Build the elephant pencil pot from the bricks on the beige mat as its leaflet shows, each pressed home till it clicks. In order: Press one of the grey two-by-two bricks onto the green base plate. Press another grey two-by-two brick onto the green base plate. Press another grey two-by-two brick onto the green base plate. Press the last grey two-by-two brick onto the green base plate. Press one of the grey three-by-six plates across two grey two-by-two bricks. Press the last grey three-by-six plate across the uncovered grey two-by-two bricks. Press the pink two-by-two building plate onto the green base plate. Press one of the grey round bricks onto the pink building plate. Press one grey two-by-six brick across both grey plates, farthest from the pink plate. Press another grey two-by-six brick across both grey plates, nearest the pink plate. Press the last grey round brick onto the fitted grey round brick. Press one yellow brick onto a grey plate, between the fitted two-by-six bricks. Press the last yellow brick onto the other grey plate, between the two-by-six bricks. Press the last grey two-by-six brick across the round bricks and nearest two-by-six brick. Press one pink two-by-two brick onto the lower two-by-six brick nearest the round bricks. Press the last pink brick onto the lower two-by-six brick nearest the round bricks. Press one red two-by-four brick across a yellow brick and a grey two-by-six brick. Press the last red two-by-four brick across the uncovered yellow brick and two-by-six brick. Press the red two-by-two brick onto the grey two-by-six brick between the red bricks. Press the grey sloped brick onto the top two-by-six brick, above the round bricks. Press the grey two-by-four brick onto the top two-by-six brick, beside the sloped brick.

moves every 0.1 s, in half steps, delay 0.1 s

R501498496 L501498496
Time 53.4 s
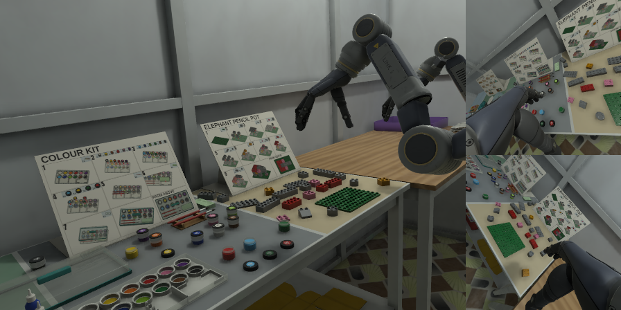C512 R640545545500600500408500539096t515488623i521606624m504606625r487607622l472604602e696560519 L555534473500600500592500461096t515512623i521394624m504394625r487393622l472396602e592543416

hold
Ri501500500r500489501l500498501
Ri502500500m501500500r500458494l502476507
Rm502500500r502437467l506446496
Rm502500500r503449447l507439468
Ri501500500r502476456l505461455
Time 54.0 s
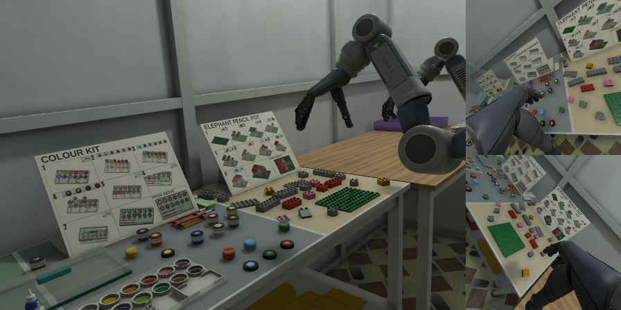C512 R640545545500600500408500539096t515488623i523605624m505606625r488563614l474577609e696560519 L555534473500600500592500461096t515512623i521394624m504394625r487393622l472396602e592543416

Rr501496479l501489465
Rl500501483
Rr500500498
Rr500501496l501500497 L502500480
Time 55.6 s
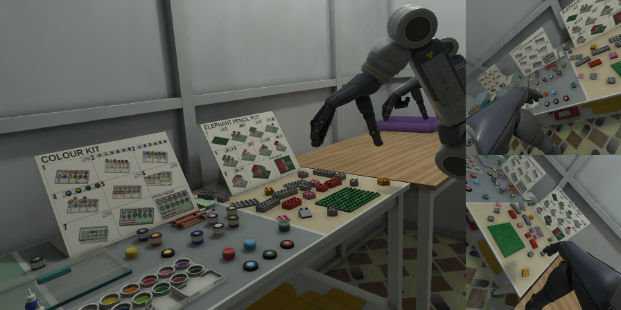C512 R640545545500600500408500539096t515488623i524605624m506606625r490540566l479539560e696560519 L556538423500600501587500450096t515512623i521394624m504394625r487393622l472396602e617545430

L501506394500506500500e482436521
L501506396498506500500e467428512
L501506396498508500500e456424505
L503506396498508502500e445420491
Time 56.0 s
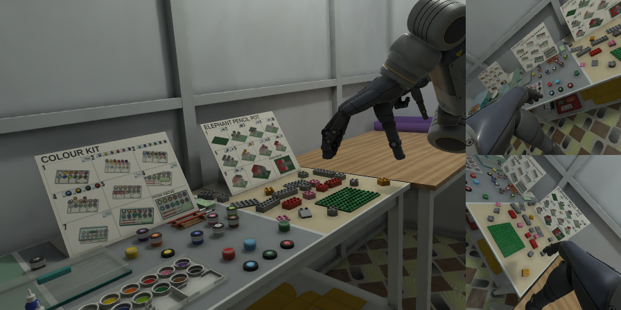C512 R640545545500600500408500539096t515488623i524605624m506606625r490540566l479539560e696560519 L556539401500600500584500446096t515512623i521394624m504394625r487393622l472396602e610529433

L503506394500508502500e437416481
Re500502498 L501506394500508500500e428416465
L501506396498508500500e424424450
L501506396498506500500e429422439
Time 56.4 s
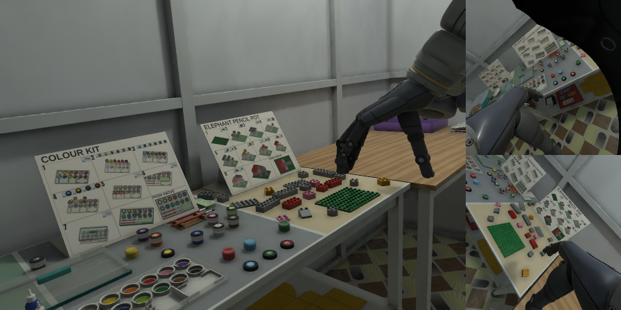C512 R640545545500600500408500539096t515488623i524605624m506606625r490540566l479539560e696560519 L556541381500600501581501442096t515512623i521394624m504394625r487393622l472396602e598515428

L503512396498506500500e436420432
L502524400498508500500e444422423
L501542413e456434424
L501566433500504502500e464462436
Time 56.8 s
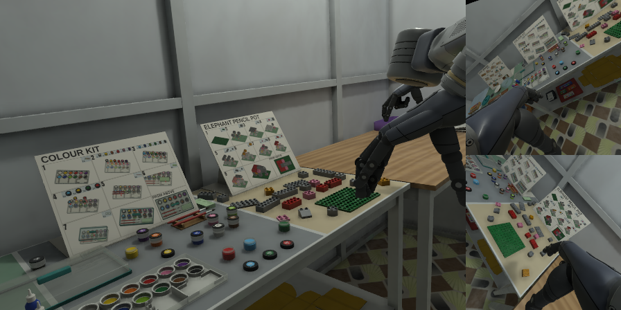C512 R640545545500600500408500539096t515488623i524605624m506606625r490540566l479539560e696560519 L556544359500600501578500438096t515512623i521394624m504394625r487393622l472396602e583497413

L501580457e473486452
L500584480498502500500e481506474
L501572494e486522487
L502556498
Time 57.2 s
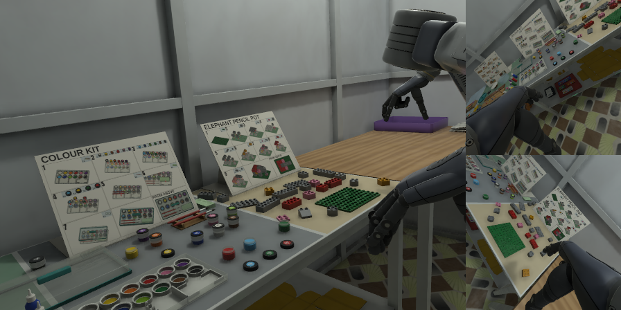C512 R640545544500600500408500539096t515488623i524605624m506606625r490540566l479539560e696560519 L556561349500600501577500436096t515512623i521394624m504394625r487393622l472396602e577493401

L502536498
L502514498
L502502498
hold
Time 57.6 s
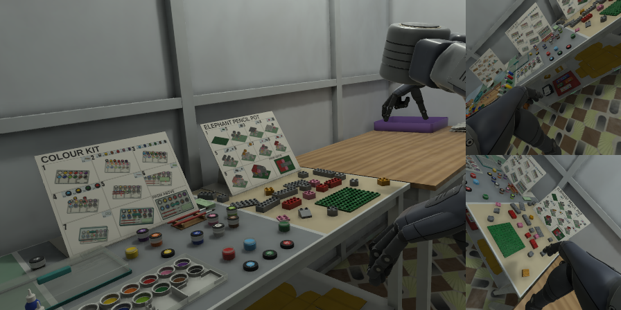C512 R640545545500600500408500539096t515488623i524605624m506606625r490540566l479539560e696560519 L556569349500600500577500436096t515512623i521394624m504394625r487393622l472396602e575497400

hold
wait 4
R502496498 L503496496
R502488498e500490500 L503488496e500486500
R500476498e500478500 L500476498e500474500
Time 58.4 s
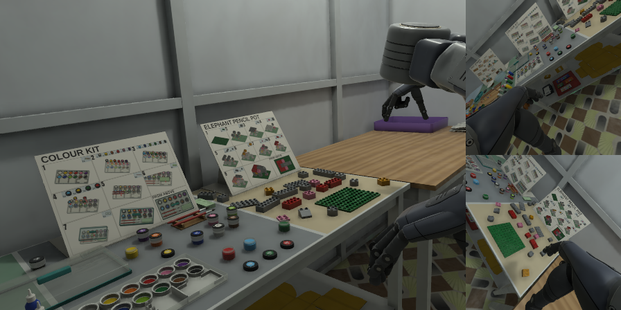C512 R640544545500600500408500539096t515488623i524605624m506606625r490540566l479539560e696559519 L556569349500600500577500436096t515512623i521394624m504394625r487393622l472396602e575496400

R501466496e498466498 L500466498e500466500
R503456496e498458500 L500458498e500460502
R502446498e499450506 L502448498e502452502
R500446498e498448508 L502446498e504452503
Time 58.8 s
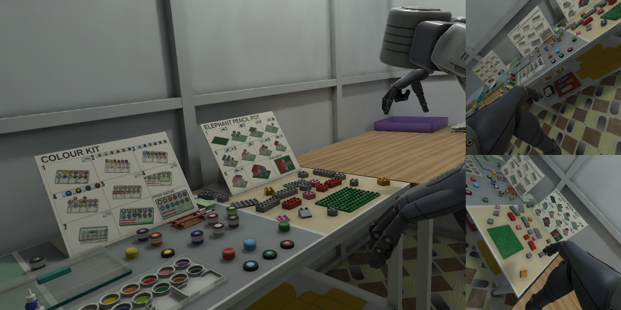C512 R640537545500600500408500539096t515488623i524605624m506606625r490540566l479539560e696553519 L556562349500600500577500436096t515512623i521394624m504394625r487393622l472396602e575490400

R500452498e497456504 L502454498e502458502
R502458498e498458500 L500460498e500460500
R502458498e500460500 L500460498e500458500
R502456498e500458502 L501458496e500460500
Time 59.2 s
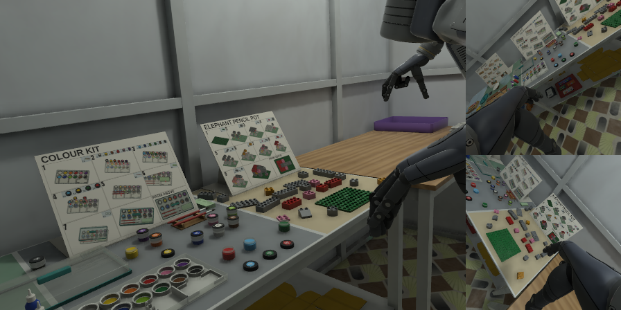C512 R640527545500600500408500538096t515488623i524605624m506606625r490540566l479539560e696542520 L556551349500600500577500436096t515512623i521394624m504394625r487393622l472396602e575480400

R503460496e500460500 L503460496e500462500
R501460496e498462500 L502460498e500462500
R500458498e498460500 L502460498e500460502
R502456498e500456500 L500458498e500458500
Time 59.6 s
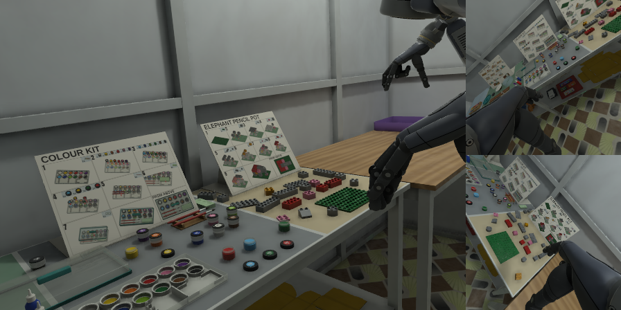C512 R640518544500600500408500539096t515488623i524605624m506606625r490540566l479539560e696534520 L556542349500600500577500436096t515512623i521394624m504394625r487393622l472396602e575471400

R502456498e500458500 L500458498e500458500
R500458498e498460500 L503458496e500458500
R500458498e498460500 L503460496e500460500
R503458496e500460500 L502460498e500460500
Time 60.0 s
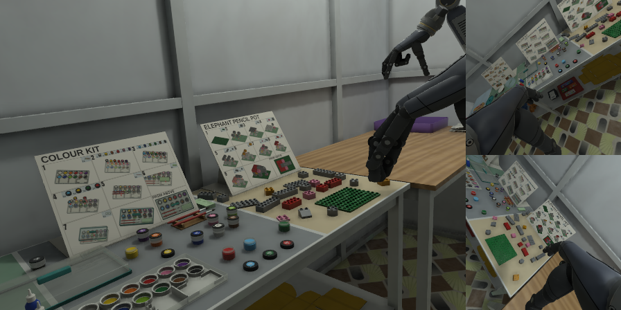C512 R640507545500600500408500539096t515488623i524605624m506606625r490540566l479539560e696522520 L556531349500600500577500436096t515512623i521394624m504394625r487393622l472396602e575459400

R503462496e500462498 L500462498e500462502
R502472498e502470492 L500472498e498466500
R500484498e501482494 L502486498e498480500
R501494496
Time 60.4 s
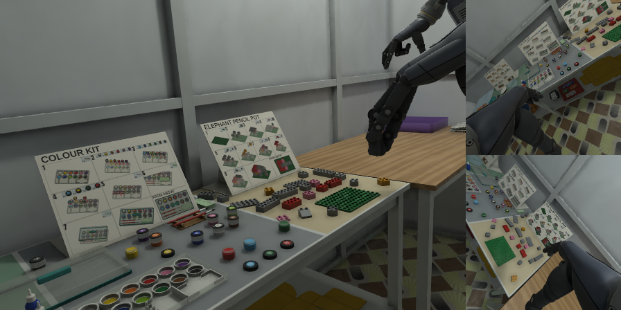C512 R640501545500600500408500539096t515488623i524605624m506606625r490540566l479539560e696516520 L556525349500600500577500436096t515512623i521394624m504394625r487393622l472396602e575453400

L500498498
hold
hold
hold
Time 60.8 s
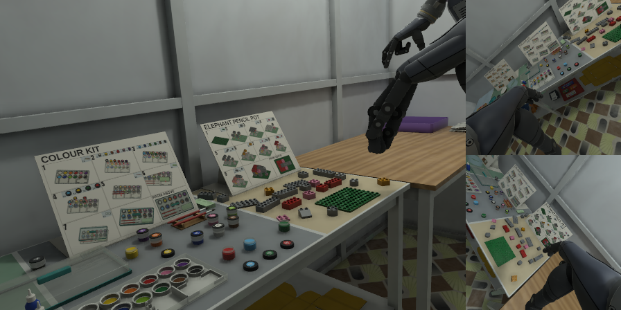C512 R640500545500600500408500539096t515488623i524605624m506606625r490540566l479539560e696516519 L556524349500600500577500436096t515512623i521394624m504394625r487393622l472396602e575452400

B501500500
B506500499
B513501497
B521502495
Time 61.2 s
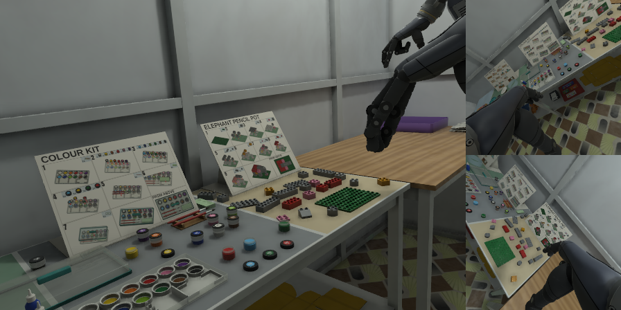C512 R640500545500600500408500539096t515488623i524605624m506606625r490540566l479539560e696516520 L555524350500600500577500436096t515512623i521394624m504394625r487393622l472396602e574452401

B528502493
B534502492
B540502490
B545502489
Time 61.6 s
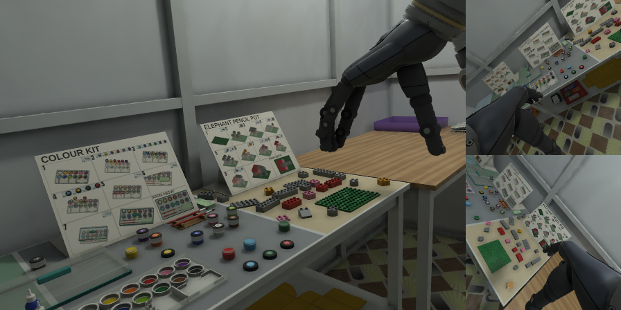C512 R628500551500600500409500541096t515488623i524605624m506606625r490540566l479539560e683516524 L538524358500600500575500434096t515512623i521394624m504394625r487393622l472396602e559452409

B549503488
B552503488
B554503487
B556503487
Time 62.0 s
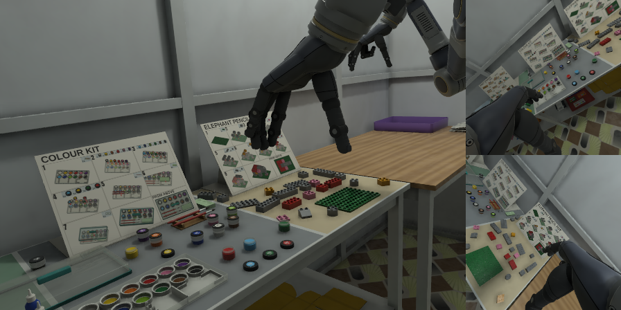C512 R614500560500600500410500544096t515488623i524605624m506606625r490540566l479539560e671516530 L518524370500600500573500431096t515512623i521394624m504394625r487393622l472396602e543452418

B557503487
B556503487
B554503487
L505498497 B552503487
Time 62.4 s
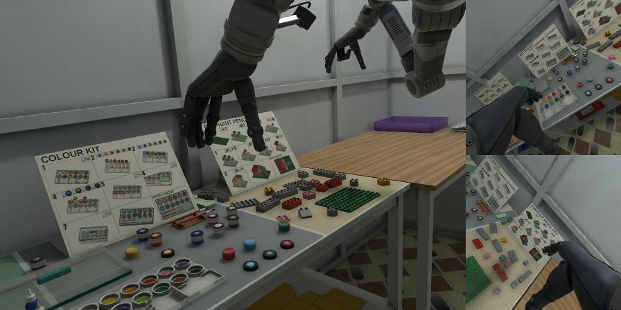C512 R595500572500600500412500548096t515488623i524605624m506606625r490540566l479539560e649516541 L491525387500600500569500428096t515512623i521394624m504394625r487393622l472396602e515452435

B549503488
B544503489
B539502491
B534502492
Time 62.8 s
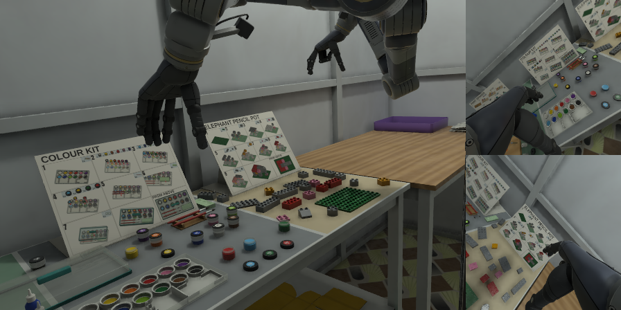C512 R583500581500600500414500551096t515488623i524605624m506606625r490540566l479539560e638516547 L473524399500600500567500426096t515512623i521394624m504394625r487393622l472396602e501452445

B527502493
B520502495
B513501497
B506500499
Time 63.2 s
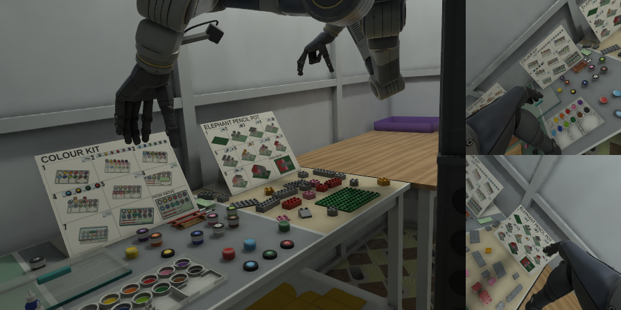C512 R576500586500600500415500552096t515488623i524605624m506606625r490540566l479539560e628516552 L462524406500600500566500425096t515512623i521394624m504394625r487393622l472396602e489452453

hold
hold
hold
hold
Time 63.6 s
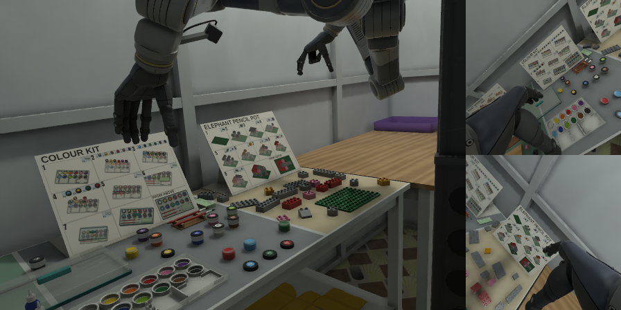C512 R576500586500600500415500553096t515488623i524605624m506606625r490540566l479539560e628516552 L463524406500600500566500425096t515512623i521394624m504394625r487393622l472396602e489452453

hold
hold
hold
hold
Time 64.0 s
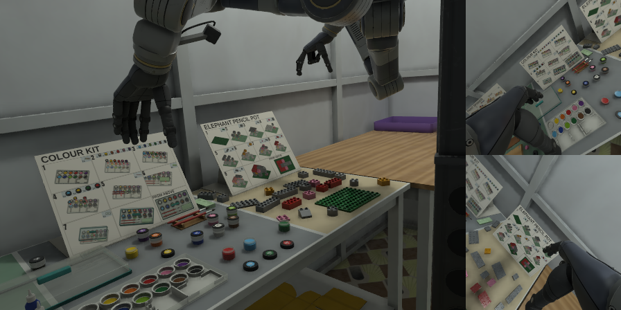C512 R575500586500600500415500552096t515488623i524605624m506606625r490540566l479539560e627516552 L462524406500600500566500425096t515512623i521394624m504394625r487393622l472396602e489452454

R503498496
R498500500
R489502504500496502500
R476504509500490502500
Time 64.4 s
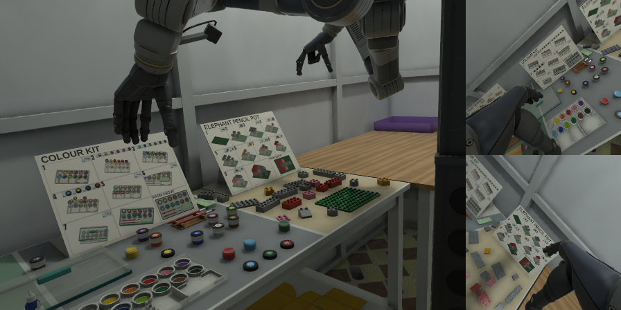C512 R575500587500600500415500552096t515488623i524605624m506606625r490540566l479539560e627516552 L463524406500600500566500425096t515512623i521394624m504394625r487393622l472396602e489452454

R462506515499484504500e467504510
R447512522501480506500e455508511 L500500498
R432520525501476506500e449510510
R418526524500472508500e441508508
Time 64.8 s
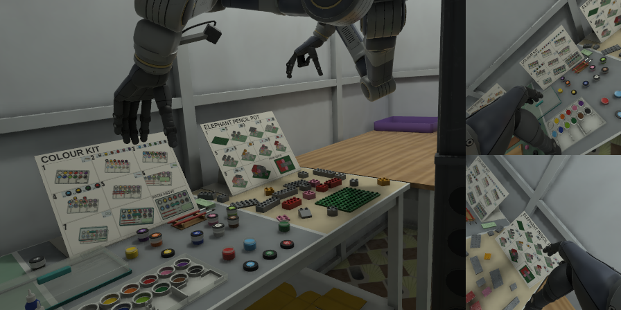C512 R563503592496600499408497538096t515488623i524605624m506606625r490540566l479539560e618517555 L463524406500600500566500425096t515512623i521394624m504394625r487393622l472396602e489453454

R404534521500468508500e432510505
R391548515501464506500e427510499
R380560506501462506500e422512494
R373572495501462506500e419514488
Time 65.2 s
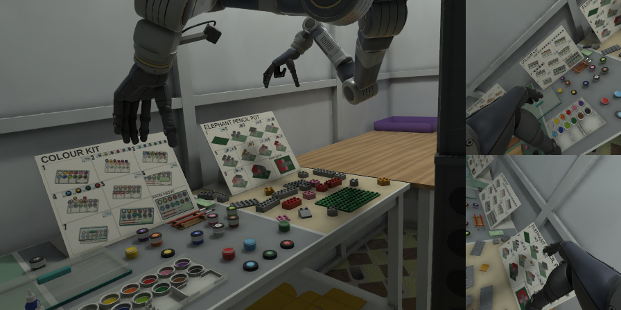C512 R542512595492600497402493516096t515488623i524605624m506606625r490540566l479539560e607518555 L462524406500600500566500425096t515512623i521394624m504394625r487393622l472396602e489452454

R368582477503460505500e418514481
R369594461504460503500e420514474
R374602446504460501500e423512468
R382610429504460499500e428512463
